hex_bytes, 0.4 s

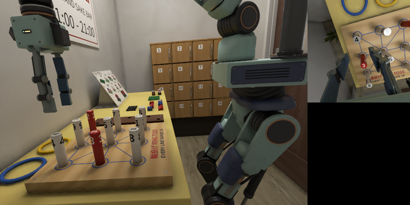R -248 69 376, -1 100 -1, 1 1 100, 56. Base. Camera 255, -2 24 97, 100 8 0

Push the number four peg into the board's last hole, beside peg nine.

6FC7FA71C800800800984800800800
